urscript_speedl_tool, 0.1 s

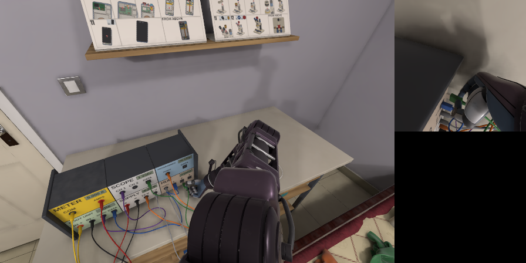R -61 658 406, -100 6 1, 6 100 -4, 0, tips 15 29 91, 16 45 92, 6 38 53, -8 36 47, -19 35 43. Base. Head -66 39. Camera 1503, 0 63 78, 100 0 0

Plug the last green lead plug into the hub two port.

speedl(in_tool([0.010, -0.004, 0.004, 0.00, 0.00, 0.00]), a=5)
rq_move(255)
set_thumb([0.000, 0.000, 0.000])
set_index([0.000, 0.000, 0.000])
set_middle([0.000, 0.000, 0.000])
set_ring([0.000, 0.000, 0.000])
set_little([0.000, 0.000, 0.000])
set_base([0.000, 0.000, 0.00])
set_head([0.00, 0.00])
